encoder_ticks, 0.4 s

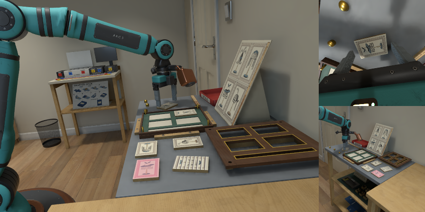R joints -31 14 97 0 69 67, 676 366 30, 0 0 -100, 60 80 0, 95. Camera 801 -584 293, -16 95 -28, 99 13 -11
1698,2202,3152,2048,2837,2814,95

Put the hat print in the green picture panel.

1698,2206,3164,2047,2821,2814,95
